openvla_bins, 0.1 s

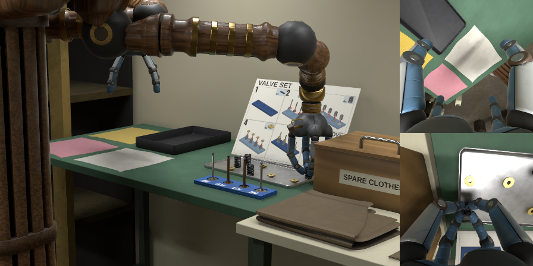R 339 112 1990, 0 98 19, -6 -19 98, 19, tips 0 -19 179, 20 0 178, 0 19 179, -18 0 179. L -229 -166 2248, 0 98 20, 75 13 -65, 195, tips 0 110 179, 110 0 179, 0 -110 179, -110 0 179. Base. Camera 1377, 0 -98 -20

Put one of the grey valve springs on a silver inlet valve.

128 124 127 128 128 128 5 128 128 128 128 128 128 128 128 128 128 128 128 128 128 128 128 128 128 255 128 128 128 128 128 128 128 128 128 128 128 128 128 128 128
